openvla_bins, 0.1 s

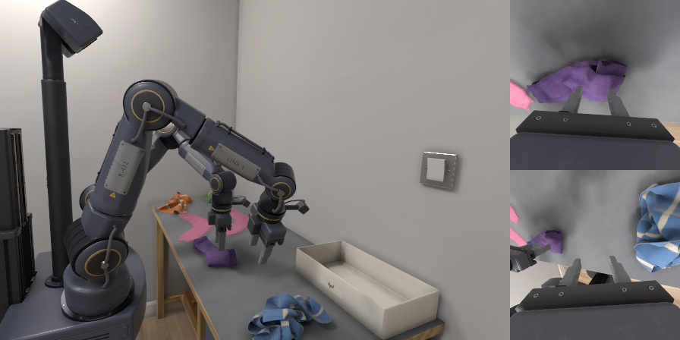R 8 212 772, -22 84 50, 39 54 -74, 53. L -123 255 1023, -8 97 24, 30 26 -92, 47. Base. Camera 1231, 4 -99 -14

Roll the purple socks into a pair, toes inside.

128 128 128 128 128 128 123 128 135 130 126 128 128 110 128 128 128
